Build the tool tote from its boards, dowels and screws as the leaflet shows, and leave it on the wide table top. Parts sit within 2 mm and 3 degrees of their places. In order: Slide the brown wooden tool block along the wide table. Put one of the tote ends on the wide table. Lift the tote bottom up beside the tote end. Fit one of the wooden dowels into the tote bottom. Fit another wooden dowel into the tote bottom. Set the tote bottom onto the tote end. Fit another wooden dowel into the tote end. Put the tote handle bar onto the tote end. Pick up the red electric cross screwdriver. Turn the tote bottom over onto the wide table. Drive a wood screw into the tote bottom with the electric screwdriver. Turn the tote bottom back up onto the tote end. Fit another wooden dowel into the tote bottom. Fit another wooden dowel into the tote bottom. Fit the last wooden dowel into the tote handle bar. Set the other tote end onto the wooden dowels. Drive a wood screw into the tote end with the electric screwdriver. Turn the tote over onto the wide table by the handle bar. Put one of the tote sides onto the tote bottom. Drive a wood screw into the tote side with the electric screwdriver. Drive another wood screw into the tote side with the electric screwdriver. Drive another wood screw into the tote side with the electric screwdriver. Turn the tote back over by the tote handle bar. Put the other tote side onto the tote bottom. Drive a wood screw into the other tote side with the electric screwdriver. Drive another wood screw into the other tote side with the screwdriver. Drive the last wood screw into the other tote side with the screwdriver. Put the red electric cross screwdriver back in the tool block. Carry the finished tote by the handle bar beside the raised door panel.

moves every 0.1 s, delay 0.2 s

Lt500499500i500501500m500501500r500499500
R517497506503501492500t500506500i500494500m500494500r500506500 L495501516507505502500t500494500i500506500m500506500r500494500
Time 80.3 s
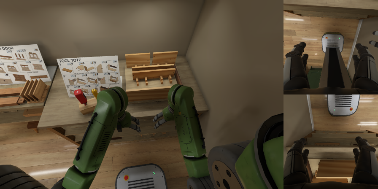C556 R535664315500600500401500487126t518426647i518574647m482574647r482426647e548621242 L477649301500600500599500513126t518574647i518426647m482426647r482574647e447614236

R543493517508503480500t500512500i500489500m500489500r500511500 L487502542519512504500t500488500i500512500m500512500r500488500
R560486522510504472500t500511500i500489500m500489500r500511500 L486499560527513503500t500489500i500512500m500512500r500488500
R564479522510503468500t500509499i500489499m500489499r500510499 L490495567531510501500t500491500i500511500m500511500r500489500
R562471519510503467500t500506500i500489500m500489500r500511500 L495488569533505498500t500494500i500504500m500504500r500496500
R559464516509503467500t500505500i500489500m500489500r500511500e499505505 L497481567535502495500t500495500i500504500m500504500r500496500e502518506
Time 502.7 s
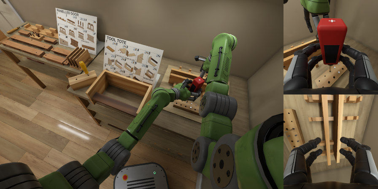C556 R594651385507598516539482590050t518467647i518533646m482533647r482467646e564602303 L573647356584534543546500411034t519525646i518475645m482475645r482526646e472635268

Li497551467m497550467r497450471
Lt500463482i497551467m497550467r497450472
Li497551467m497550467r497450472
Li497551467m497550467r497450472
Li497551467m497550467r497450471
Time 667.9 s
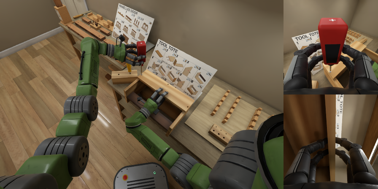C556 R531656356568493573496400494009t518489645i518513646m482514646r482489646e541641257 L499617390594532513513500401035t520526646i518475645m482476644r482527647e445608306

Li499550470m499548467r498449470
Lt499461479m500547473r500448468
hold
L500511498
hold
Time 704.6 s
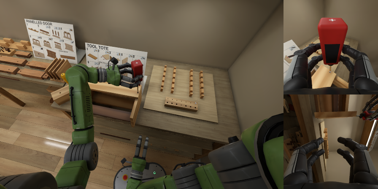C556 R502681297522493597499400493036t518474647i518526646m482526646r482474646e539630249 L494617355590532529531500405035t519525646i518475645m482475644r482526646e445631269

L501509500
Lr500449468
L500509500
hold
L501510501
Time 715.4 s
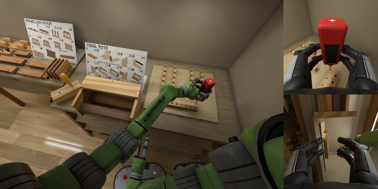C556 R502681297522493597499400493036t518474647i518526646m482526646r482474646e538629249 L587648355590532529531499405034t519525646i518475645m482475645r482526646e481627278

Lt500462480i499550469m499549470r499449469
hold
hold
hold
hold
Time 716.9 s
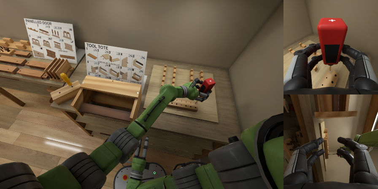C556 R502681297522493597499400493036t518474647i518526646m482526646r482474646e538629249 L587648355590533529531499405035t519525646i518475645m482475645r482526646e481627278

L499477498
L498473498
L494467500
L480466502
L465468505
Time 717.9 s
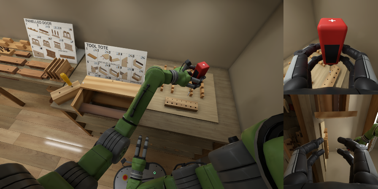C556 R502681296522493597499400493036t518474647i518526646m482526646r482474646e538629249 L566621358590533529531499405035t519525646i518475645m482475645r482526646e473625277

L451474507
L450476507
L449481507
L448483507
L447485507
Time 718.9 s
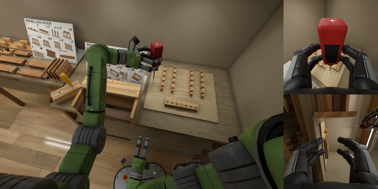C556 R502681296522493597499400493036t518474647i518526646m482526646r482474646e538629249 L513601366590533529531499405035t519525646i518475645m482475645r482526646e453621281

L446494508
L446498507
L446500507
L450501507
L455500506
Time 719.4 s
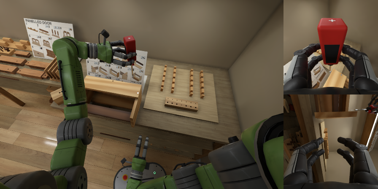C556 R502681296522493597499400493036t518474647i518526646m482526646r482474646e539629248 L484599371590533529531499405035t519525646i518475645m482475645r482526646e441616286

L461501505
L467500504
L473500503
L478499502
L484499501
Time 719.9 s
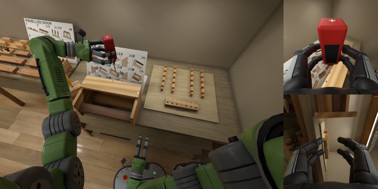C556 R502681296522493597499400493036t518474647i518526646m482526646r482474646e539629248 L463599374590532529531499405034t519525646i518475645m482475645r482526646e431611289

L489499501
L495500500i499550469m499549468r499449469
L499498499i499550469m499549468r499449469
Li499550469m499549468r499449469
Li499550469m499549468r499449469
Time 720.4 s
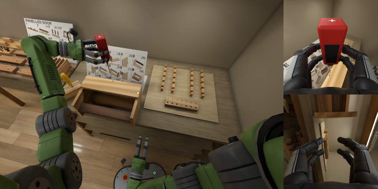C556 R502681296522493597499400493036t518474647i518526646m482526646r482474646e539629248 L456600375590532529531499405034t519525646i518475645m482475645r482526646e427608291

Li499550469m499549468r499449469
Li499550469m499549468r499449469
Li499550469m499549468r499449469
Li499550469m499549468r499449469
L502499499i499550469m499549468r499449469
L503499498i499550469m499549468r499449469
Li499550469m499549468r499449469
Li499550469m499549468r499449469
Li499550469m499549468r499449469
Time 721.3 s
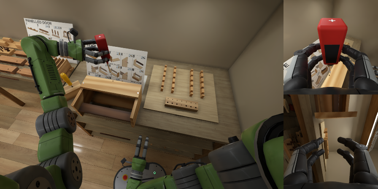C556 R502681296522493597499400493036t518474647i518526646m482526646r482474646e539629248 L456600375590533529531499405034t519525646i518475645m482475645r482526646e427609291

Li499550469m499549468r499449469
L501503500i499550469m499549468r499449469
L501514501500501501500i499550469m499549468r499449469
L501520501i499550469m499549468r499449469
L501519501i499550469m499549468r499449469
L501514500i499550469m499549468r499449469
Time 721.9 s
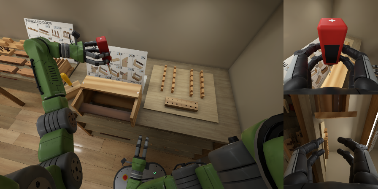C556 R502681296522493597499400493036t518474647i518526646m482526646r482474646e539629248 L456604376590533528530499405035t519525646i518475645m482475645r482526646e427609291

L501511499i499550469m499549468r499449469
L500509498i499550469m499549468r499449469
L500508498i499550469m499549468r499449469
L501508499i499550469m499549468r499449469
L501506499i499550469m499549468r499449469
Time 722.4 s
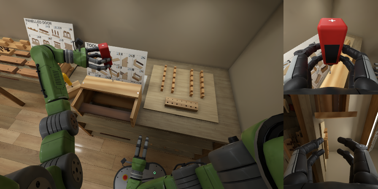C556 R502681296522493597499400493036t518474647i518526646m482526646r482474646e539629248 L456611376590533528530499405035t519525646i518475645m482475645r482526646e427612290

L501504499i499550469m499549468r499450469
Li499550469m499549468r499450469
Li499550469m499549468r499449469
Li499550469m499549468r499449469
Li499550469m499549468r499450469
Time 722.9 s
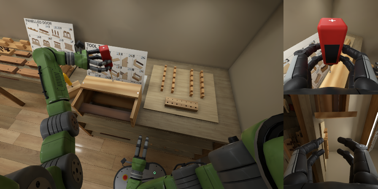C556 R502681296522493597499400493036t518474647i518526646m482526646r482474646e539629249 L456614376590533528530499405034t519525646i518475645m482475645r482526646e428613290

Lt499462481i499550469m499549468r499450469
Li499550469m499549468r499449469
L501501499i499550469m499549468r499449469
L501504499i499550469m499549468r499450469
L500506499i499550469m499549468r499450469
L500508499i499550469m499549468r499450469
L500509500i499550469m499549468r499449469
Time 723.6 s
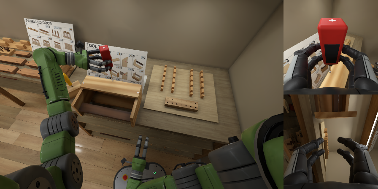C556 R502681297522493597499400493036t518474647i518526646m482526646r482474646e539629249 L456614377590533528530500405035t519525646i518475645m482475644r482526646e427614290

L501510500i499550469m499549468r499449469
Li499550469m499549468r499449469
Lt499462479i500550470m500548472r500449468
L500510500
hold
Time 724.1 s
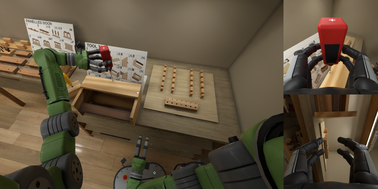C556 R502681297522493597499400493036t518474647i518526646m482526646r482474646e538629249 L456614377590532529531500405035t519525646i518475645m482475644r482526646e427614290

hold
hold
L501509500
hold
hold
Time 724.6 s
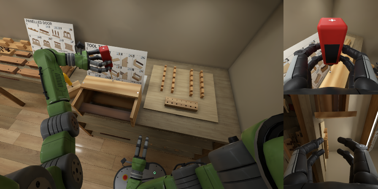C556 R502681297522493597499400493036t518474647i518526646m482526646r482474646e538629249 L456615377590533529531500405034t519525646i518475645m482475644r482526646e427614290

hold
hold
hold
L500507499500501501500
hold
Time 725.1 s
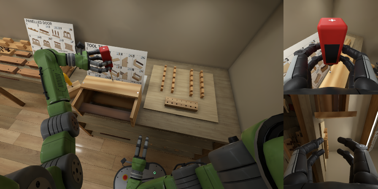C556 R502681297522493597499400493036t518474647i518526646m482526646r482474646e539629249 L456615377590533529531500405034t519525646i518475645m482475644r482526646e427614290

hold
L501507500
hold
hold
L500507499
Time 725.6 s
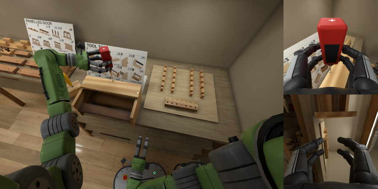C556 R502681297522493597499400493036t518474647i518526646m482526646r482474646e539629249 L456615377590533529531500405034t519525646i518475645m482475644r482526646e427614290

hold
L501508500
L501508500
hold
hold
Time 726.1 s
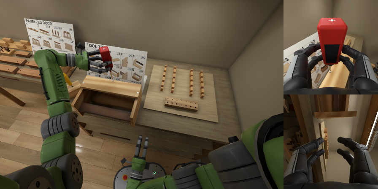C556 R502681297522493597499400493036t518474647i518526646m482526646r482474646e539629249 L456616377590533529531500405035t519525646i518475645m482475644r482526646e427614290

hold
L501508500
hold
L500508499
hold
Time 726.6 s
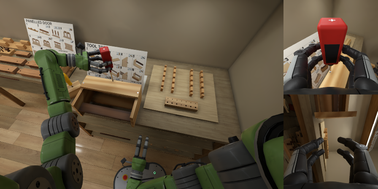C556 R502681297522493597499400493036t518474647i518526646m482526646r482474646e539629249 L456616377590533529531500405035t519525646i518475645m482475644r482526646e427614290

L500508500
L501509500
hold
hold
hold
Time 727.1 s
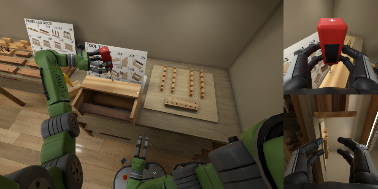C556 R502681297522493597499400493036t518474647i518526646m482526646r482474646e538629249 L456616377590533529531500405035t519525646i518475645m482475644r482526646e427615290

hold
L501509500
hold
hold
L500509500
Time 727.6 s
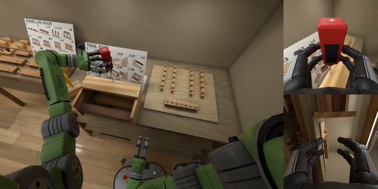C556 R502681297522493597499400493036t518474647i518526646m482526646r482474646e538629249 L456616377590533529531500405035t519525646i518475645m482475644r482526646e428615290

hold
L500509500
hold
L501509500
L501510500
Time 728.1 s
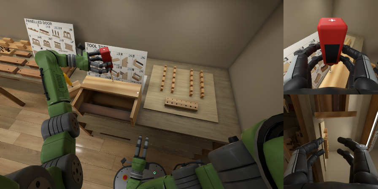C556 R502681297522493597499400493036t518474647i518526646m482526646r482474646e538629249 L456616377590533529531500405035t519525646i518475645m482475644r482526646e427615290

hold
hold
hold
L500510500
hold
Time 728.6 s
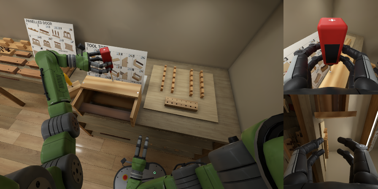C556 R502681297522493597499400493036t518474647i518526646m482526646r482474646e538629250 L456617377590533529531500405035t519525646i518475645m482475644r482526646e428615290

hold
L501510500
hold
L501510500
hold
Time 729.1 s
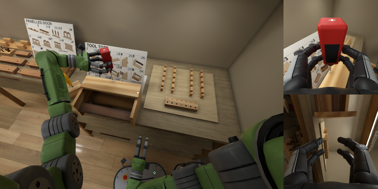C556 R502681297522493597499400493036t518474647i518526646m482526646r482474646e538629250 L456617377590533529531500405035t519525646i518475645m482475644r482526646e428615290

L500511500
hold
hold
L501511500
hold
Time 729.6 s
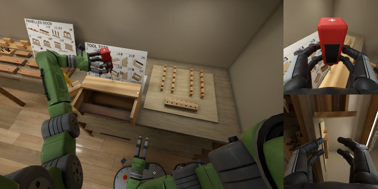C556 R502681297522493597499400493036t518474647i518526646m482526646r482474646e538629250 L456617377590533529531500405035t519525646i518475645m482475644r482526646e427615290

hold
hold
L501511500
hold
L500511500
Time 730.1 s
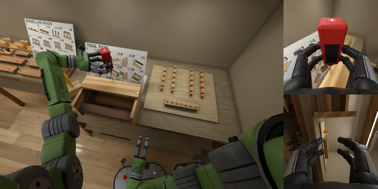C556 R502681297522493597499400493036t518474647i518526646m482526646r482474646e538629250 L456617377590533530531500405035t519525646i518475645m482475644r482526646e428615290

L500511500
hold
L501512500
hold
hold
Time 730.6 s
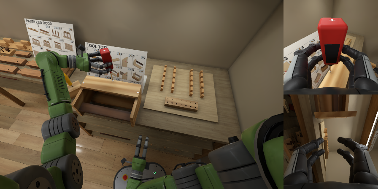C556 R502681297522493597499400493036t518474647i518526646m482526646r482474646e538629250 L456618377590533530531500405035t519525646i518475645m482475644r482526646e428615290

hold
hold
L501512500
hold
L500512500
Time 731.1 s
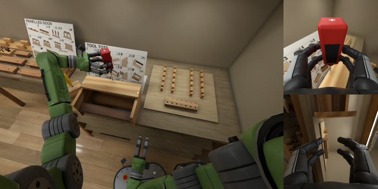C556 R502681297522493597499400493036t518474647i518526646m482526646r482474646e538629250 L456618377590532530531500405035t519525646i518475645m482475644r482526646e428616290

hold
hold
L501512501
L501513500
hold
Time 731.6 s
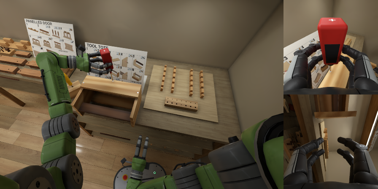C556 R502681297522493597499400493036t518474647i518526646m482526646r482474646e538629250 L456618377590532530531500405035t519525646i518475645m482475644r482526646e428616290

hold
hold
hold
hold
hold
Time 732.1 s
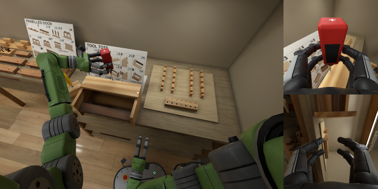C556 R502681297522493597499400493036t518474647i518526646m482526646r482474646e538629250 L456618377590532530532500405035t519525646i518475645m482475644r482526646e428616290

hold
hold
hold
hold
hold
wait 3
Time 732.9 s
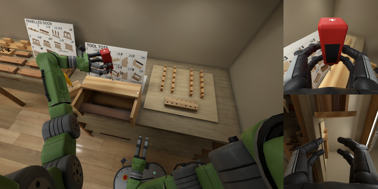C556 R502680297522493597499400493036t518474647i518526646m482526646r482474646e538629250 L456618377590532530532500405035t519525646i518475645m482475644r482526646e428616289

hold
hold
L501505501
L501496501
L501485500
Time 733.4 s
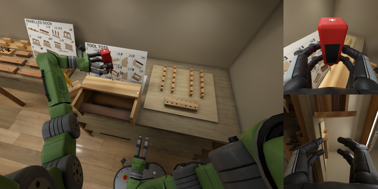C556 R502680297522493597499400493036t518474647i518526646m482526646r482474646e538629250 L456618377590532530532500405035t519525646i518475645m482475644r482526646e428616289

L501475500
L501479498
hold
hold
hold
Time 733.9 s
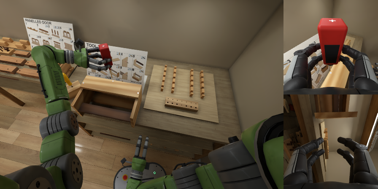C556 R502680296522493597499400493036t518474647i518526646m482526646r482474646e539628248 L456611376590534528530500405035t518525646i518475645m482475645r482526646e428612289

hold
hold
hold
L501498499
hold
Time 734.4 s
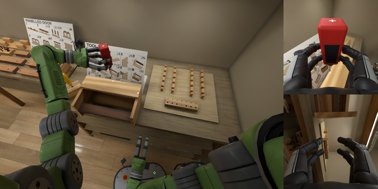C556 R502681296522493597499400493036t518474647i518526646m482526646r482474646e539628248 L456611376590533528530500405035t518525646i518475645m482475645r482526646e428612290

hold
hold
B499502498
B497508494
L500499498 B493517487
B490526480
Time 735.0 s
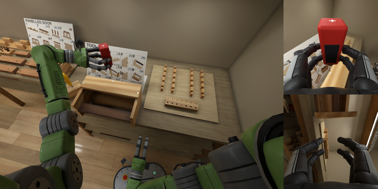C556 R502681296522493597499400493036t518474647i518526646m482526646r482474646e539628248 L456611377590533528530500405035t518525646i518475645m482475645r482526646e427612290

B486534474
B484542468
B481548463
B480554458
B478559455
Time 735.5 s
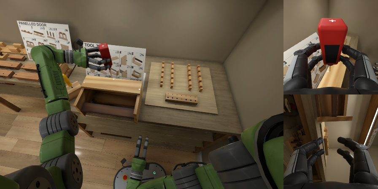C556 R501681296522493597499400493036t518474647i518526646m482526646r482474646e538629248 L456611376590534528530500405035t518525646i518475645m482475645r482526646e427612290

B477562452
B476564450
B476565450
Lt500462480m500549471 B476565451
B477563452
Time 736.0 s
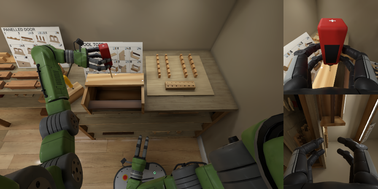C556 R502681296522493597499400493036t518474647i518526646m482526646r482474646e538629249 L456611377590533528530500405034t518525646i518475645m482475645r482526646e427612290

B478559454
B479554457
B481549462
B484543467
B486536472
